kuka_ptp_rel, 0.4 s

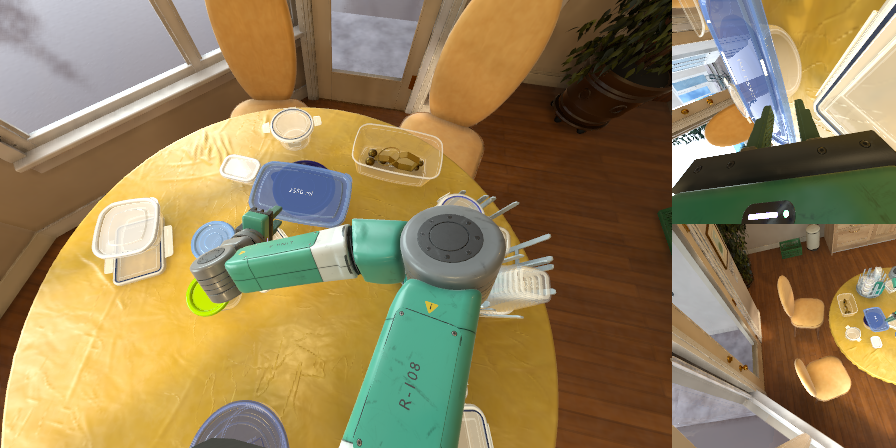R joints 23 85 -117 126 23 -93 26, 445 205 88, 76 -3 -65, -64 2 -76, 30. Torso joints 77. Base. Camera 255 11 615, 36 7 -93, 20 -98 0

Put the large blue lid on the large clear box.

PTP_REL {A1 0.15, A2 -0.05, A3 0.01, A4 0.04, A5 -0.10, A6 0.14, A7 0.05}
GRIP(22.8)
